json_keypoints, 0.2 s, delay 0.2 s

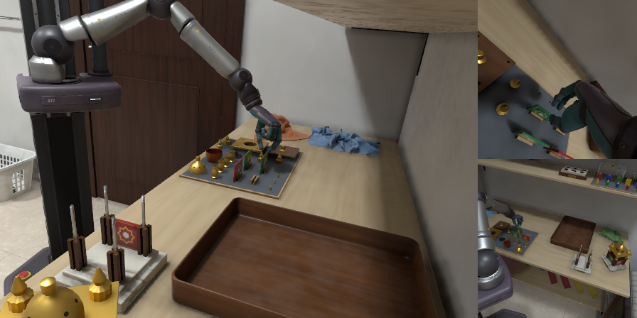R 418 568 98, 11 -13 -98, 79 62 1, 16, tips 15 31 124, 24 62 125, 6 63 126, -10 40 66, -21 39 59. Camera 1263 -113 472, -77 52 -37, 53 84 8
{"arm": {"points": [404.2, 583.7, 216.5, 403.3, 556.5, 98.3, 431.8, 578.7, 98.5], "thumb": [15.1, 31.4, 124.3], "index": [23.6, 62.4, 125.3], "middle": [6.4, 62.6, 125.7], "ring": [-9.6, 40.2, 65.5], "little": [-21.3, 38.6, 59.3]}}

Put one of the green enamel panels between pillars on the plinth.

{"arm": {"points": [404.9, 584.9, 196.3, 403.2, 556.8, 78.2, 431.8, 579.1, 78.1], "thumb": [15.1, 31.5, 124.3], "index": [23.6, 62.5, 125.2], "middle": [6.4, 63.5, 126.0], "ring": [-9.6, 40.2, 65.7], "little": [-21.0, 38.5, 59.2]}}
